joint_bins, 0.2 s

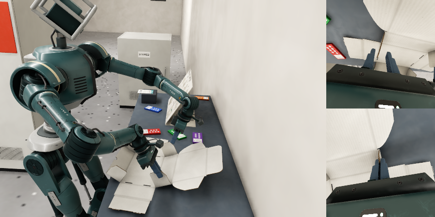R joints 71 36 -105 109 -148 70 -89, 478 -123 74, 54 -1 -84, 0 -100 1, 2. L joints 74 17 -86 61 -91 95 -136, 500 109 112, -32 0 -95, -1 -100 0, 30. Torso joints 445. Base. Camera 627 -982 753, -15 90 -40, 98 18 4

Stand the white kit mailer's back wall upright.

128 128 128 129 127 128 129 0 125 129 127 130 126 125 128 70 128 128 128 128
